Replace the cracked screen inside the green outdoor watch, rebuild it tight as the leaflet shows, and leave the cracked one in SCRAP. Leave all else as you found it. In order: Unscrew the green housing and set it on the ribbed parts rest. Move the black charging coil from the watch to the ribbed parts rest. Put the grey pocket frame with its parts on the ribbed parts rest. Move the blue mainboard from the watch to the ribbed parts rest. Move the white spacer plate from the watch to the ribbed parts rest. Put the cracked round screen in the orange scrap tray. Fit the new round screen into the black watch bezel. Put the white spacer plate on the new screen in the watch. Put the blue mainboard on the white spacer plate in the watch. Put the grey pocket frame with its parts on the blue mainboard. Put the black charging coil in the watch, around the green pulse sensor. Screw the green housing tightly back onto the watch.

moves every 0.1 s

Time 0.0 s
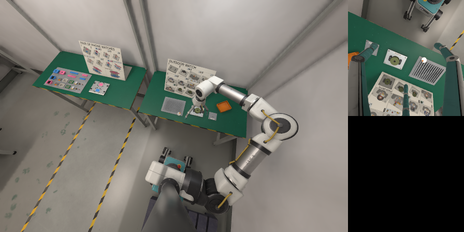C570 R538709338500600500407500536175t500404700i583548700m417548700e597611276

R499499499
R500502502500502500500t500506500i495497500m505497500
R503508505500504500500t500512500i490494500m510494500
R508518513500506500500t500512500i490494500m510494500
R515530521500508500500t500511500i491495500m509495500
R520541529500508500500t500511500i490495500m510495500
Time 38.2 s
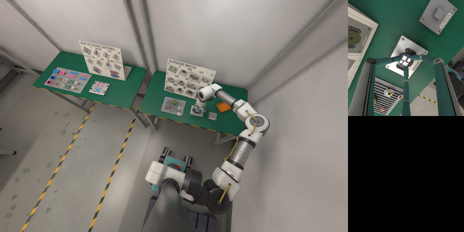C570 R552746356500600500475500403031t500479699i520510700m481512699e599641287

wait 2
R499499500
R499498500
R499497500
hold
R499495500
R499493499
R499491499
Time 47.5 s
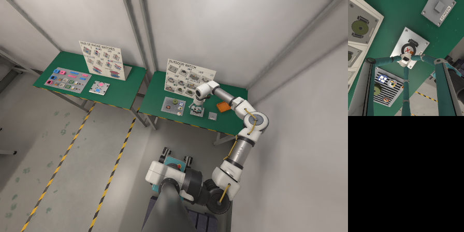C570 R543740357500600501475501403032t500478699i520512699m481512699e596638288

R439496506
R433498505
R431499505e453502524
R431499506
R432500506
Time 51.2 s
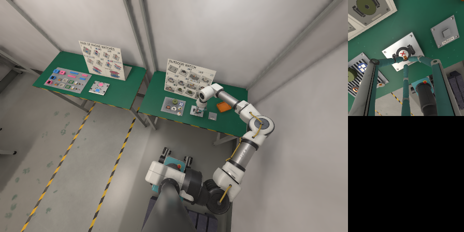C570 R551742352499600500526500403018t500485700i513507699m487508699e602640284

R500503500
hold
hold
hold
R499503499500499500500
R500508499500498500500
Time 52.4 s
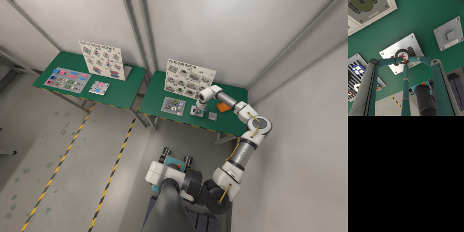C570 R551746352500600500528500404017t500485700i513507699m487508699e602643285

Rt500505500i496498501m503498501
Rt500505500i496498500m504498500
Rt500505500i494497500m505497500
Rt500505500i494497500m505497500
Rt500505500i499499500m505497500
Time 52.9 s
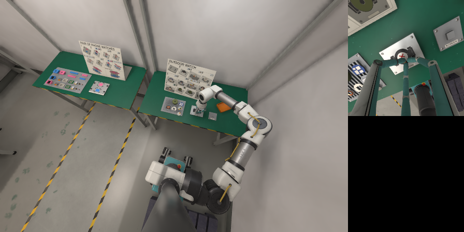C570 R551746352500600500528500404003t500493700i508505701m493504700e602643285

Rt500505500m505497500
Rt500503499i494496497m504498498
Rt500506497i487492495m509494495
R499500499
Rt500507497i491495497
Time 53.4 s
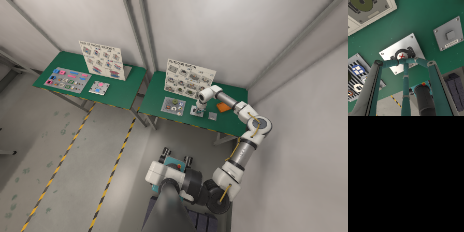C570 R551747352500600500528500404000t500495699i504503699m495503699e602643285

Ri493496497
hold
hold
R499497499
R499495499
R499491500i493495497m509493496
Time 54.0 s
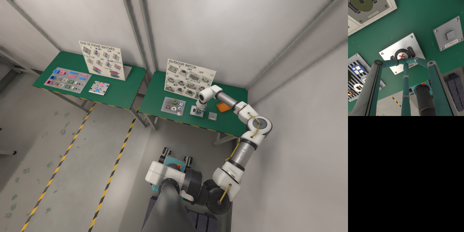C570 R551746351500600500528500404000t500495699i504503699m495503699e602643284

R499488500
R498487500t500507497i492495497
R499488499
R499491499m509493496
hold
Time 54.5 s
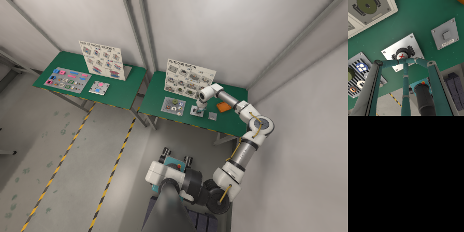C570 R551742352500600500528500404000t500495699i504503699m494503699e602641284

hold
hold
R503494501500495500500
R509490502500490500500
R524488505500484500500
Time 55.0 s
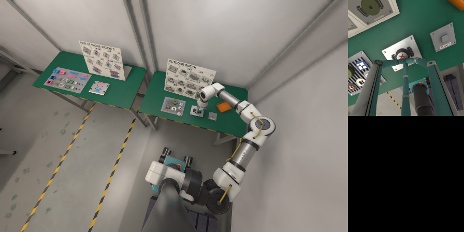C570 R553740352500600500534500406000t500495699i504503699m494503699e603640283

R539490507500480500500m509492496
R554494510500478500500e517503485
R563497513500478500500e517507485
R568498514500478500500
R569499514500477499500
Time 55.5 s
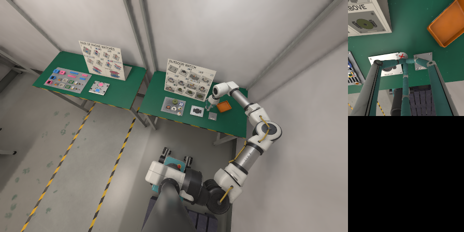C570 R577738357499600500561500421000t500495699i504502699m494502699e609642278

R570499514500477499500
R570499514501477499500
R570498514501477500500
R567500513501477500500
R559503512500477499500
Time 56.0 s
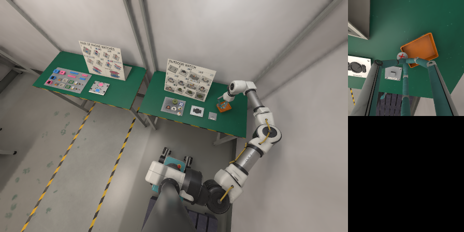C570 R606738363499600500583501445000t500495699i504502699m494502699e612647275

R548506509500478499500
R531508506500480499500
R517509503501483499500
R507506501501488499500t499508497i494496497m510492495
hold
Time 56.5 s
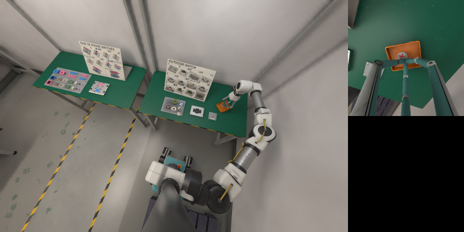C570 R617742365500600500594500467000t500495699i504502699m494502699e610652277

hold
hold
hold
R499503499
R500507499
R500513499
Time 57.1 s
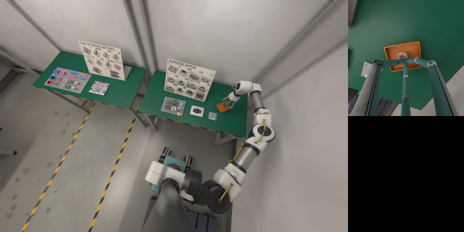C570 R617744366500600500595500468000t500495699i504503699m494502699e610653277

R500516499t499507498m509492496
R500515499
R499511499t499505498i495496498m507494497
R499506499t500502499i498499499m502498499
Rt500500499i500501500m500501500
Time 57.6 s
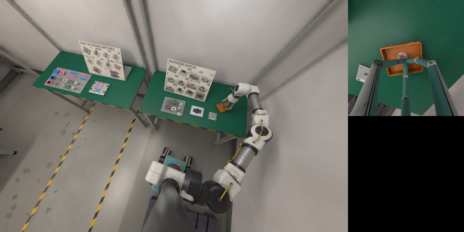C570 R617749365500600500595500468000t500494699i504502699m494502699e610656278

Rt500499500i501501500m499501500
Rt500498500i502501500m498501500
Rt500498500i502501500
Rt500494500i506503500m495502500
Rt500493500i508504500m494504500
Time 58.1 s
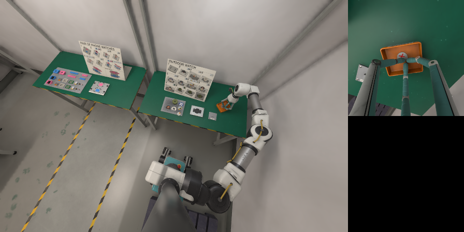C570 R617749365500600500595500468009t500489699i509505699m490505700e610656278

Rt500494500
Rm497503500
hold
hold
Rt500499501
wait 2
R498492499
R498485499
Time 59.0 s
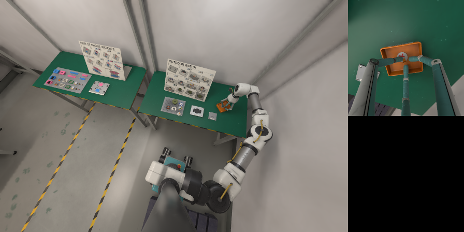C570 R617749365500600500595500468020t500483700i514508699m486508700e610656278

R494476499500496500500
R487473497500493500500t500498500i503502501m498501500
R472476493500489500500t500496500i504503501m496502500e504483496
R456482490500486500500i504502500
R442489487500485500500
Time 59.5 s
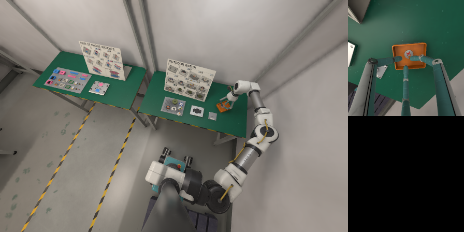C570 R610740364500600501598500478027t500480700i517510700m482510700e611650276

R433494485499484500500
R430497485499484500500
R428498485500484500500
R428498484502485500500
R428498484505485499500e495490504
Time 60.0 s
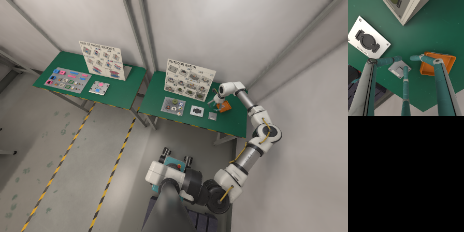C570 R582739359501600501600499501029t500479700i518510699m482510700e611645276

R428499482507485498500
R428499482509484497500
R428499482509484497500
R428499483509484496500
R429499483509485496500
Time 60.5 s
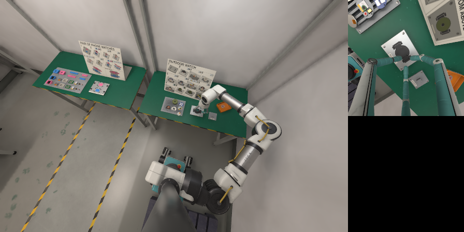C570 R553739353504599513597494523029t500479700i518510699m482510700e607640279

R428499483509485495500e471487522
R428499483509485495500e466486524
R428500482509485494500
R430501483509485493500
R432503484509485493500
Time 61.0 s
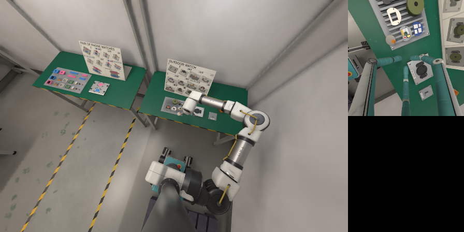C570 R524739347507596527589481541029t500479700i518510699m482510700e592634290

R443508489509486493500
R456513494509487494500
R474515499506491495500
R488514502
R496509503
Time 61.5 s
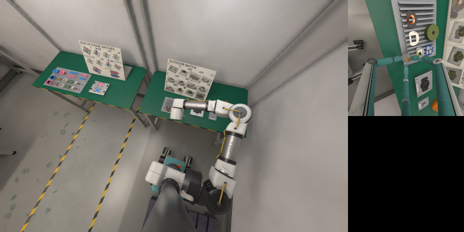C570 R509744345510592538579469552029t500479700i518510699m482510700e577634298

hold
hold
hold
R500504501t500498499i501501500m499501500
R501508503
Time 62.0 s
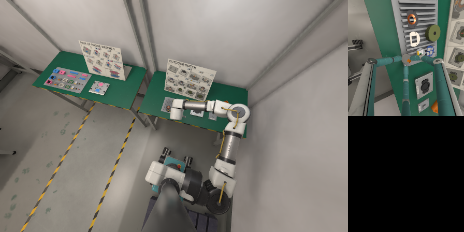C570 R509746346510592538579469553030t500478699i519511699m481511700e576635298

R501511505
R500509505
R499506503
hold
hold
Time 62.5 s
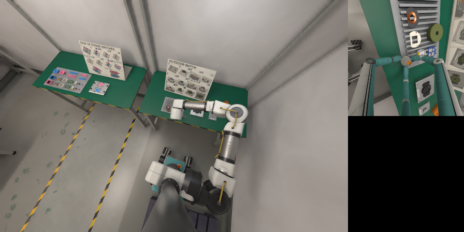C570 R509749348510592538579469553032t500477699i519511699m481511700e576638299

Rt500501501i498499500m503498500
Rt500507501i496498500m505497500
Rt500505500
Rt500501500i499500500m502499500
Rt500504498i494496498m507496497
Rt500507497i491495497m510494496
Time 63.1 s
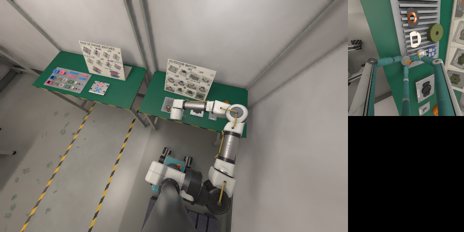C570 R509749348510592538579469553026t500480700i517510700m484510700e576638299

hold
Rt500506498i492495497m509495497
Rt500508498i491494497m510494497
Ri490494497m511494497
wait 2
R499499499
R499497498
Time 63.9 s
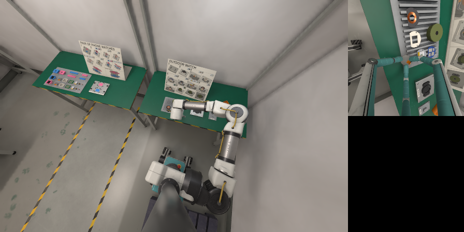C570 R509749348510592538579469552021t500483699i515509699m486508699e576638299

R499493497
R498491496
R498491497
R498495498
hold
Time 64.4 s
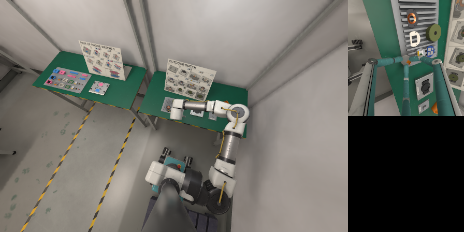C570 R509746347510592538579469553021t500483699i515509699m487509699e576636298

hold
R499493499
R499487500500501501500
R501483501497507504500
R505484502495515507500e513497494
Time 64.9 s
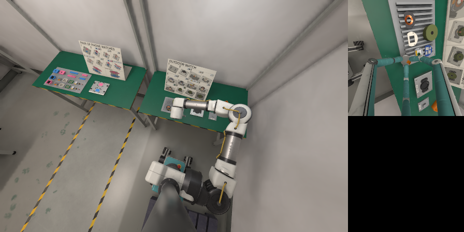C570 R509743347509593537582472550021t500483699i515509699m487509699e578635298

R513488504493526511500
R521492506493535514500
R527495507493540515500
R530497508493543514500
R530497508493544513500
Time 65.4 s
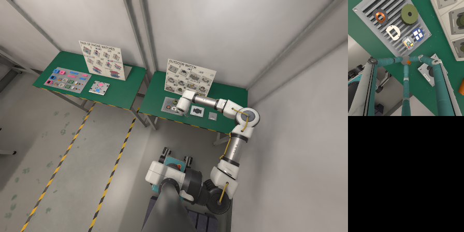C570 R518741348506597523600493504021t500483699i515509699m487509699e587638294

R529498507493544512500
R530498507493544510500
R530499508492545509500e515509492
R530499508492545507500
R530499508492545506500
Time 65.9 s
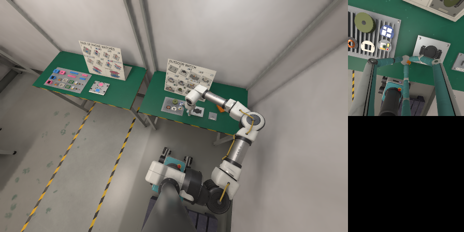C570 R531741351502600509582503443021t500483699i515509699m487509699e594642290

R530499508492545505500
R530499508493545504500
R529499507495545503500
R529499506497545501500
R530500505499545500500
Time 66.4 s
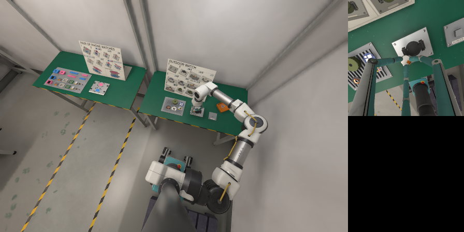C570 R543741353500600500530500405021t500483699i515509699m487509699e598645287

R528502505500545499500e509499493
R523504505500544499500e507498494
R516506503500541500500
R508509501500529500500
R503511500
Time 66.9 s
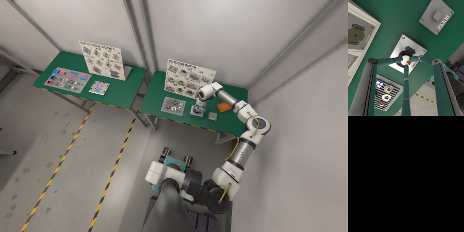C570 R551743355500600500476500403021t500483699i515509699m487509699e601644285

R500508500
hold
hold
hold
R499500499
R499501500
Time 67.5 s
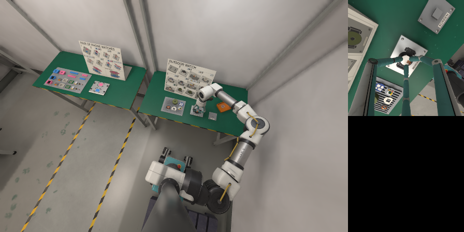C570 R551745355500600500473500404021t500483699i515509699m487509699e601646285

R499503500500501500500
R498503500
R498504499
R498503499i490494496m510493496
R499502499t500505498i493496497m506495497
